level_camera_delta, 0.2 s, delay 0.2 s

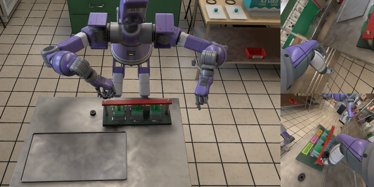R -143 1031 1034, 0 100 0, 100 0 4, 24, tips 15 25 124, 24 63 126, 6 64 125, -10 44 55. L 326 1026 987, 22 97 -12, 47 1 88, 35, tips 15 -12 125, 15 -81 125, 6 -43 74, -10 -40 66. Base. Camera 2019, 2 70 71, 100 -3 0

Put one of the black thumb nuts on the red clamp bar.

R501506500499500499485t502511498i499494498m500496499r500500500 L499500500500500500501t500500500m500500500r500500500 B500500500
